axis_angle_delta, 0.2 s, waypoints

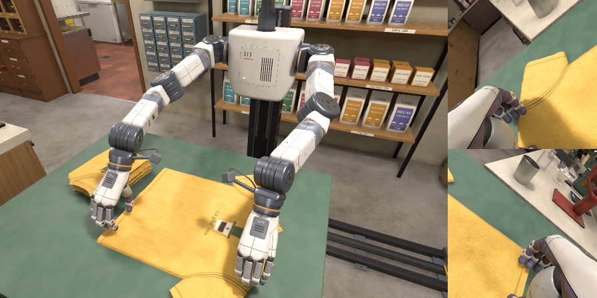R 822 -181 33, 1 0 -100, 100 0 1, 50, tips 15 15 124, 21 80 125, 4 79 125, -12 80 122, -28 82 109. L 822 186 32, 0 -1 -100, -100 0 0, 49, tips 15 -15 124, 21 -79 125, 4 -79 125, -12 -80 122, -27 -82 109. Base. Camera 1149 258 592, -76 -31 -58, -37 93 0

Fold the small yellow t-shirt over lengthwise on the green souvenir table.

right position: 0.0 0.0 -0.9; rotation: -0.41 -0.91 -0.10 0.3; thumb: 0.0 0.0 0.0; index: 0.0 0.0 0.0; middle: 0.0 0.0 0.0; ring: 0.0 0.0 0.0; little: 0.0 0.0 -0.1
left position: 0.0 0.0 -0.9; rotation: 0.39 -0.92 0.02 0.5; thumb: 0.0 0.0 0.0; index: 0.0 0.0 0.0; ring: 0.0 0.0 0.0; little: 0.0 0.0 0.0
